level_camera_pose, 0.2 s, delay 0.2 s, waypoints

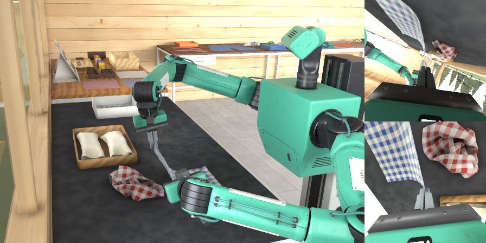R -90 522 1231, 12 98 16, -94 16 -31, 2. L 0 519 965, -23 29 93, -92 24 -30, 2. Base. Camera 649, 1 33 94, 100 -2 0
R477631558512598516406516469002 L500630491477529593408524470002 B500500500

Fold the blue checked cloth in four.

R478630558511598515406515469000 L501630491476530593407522469001
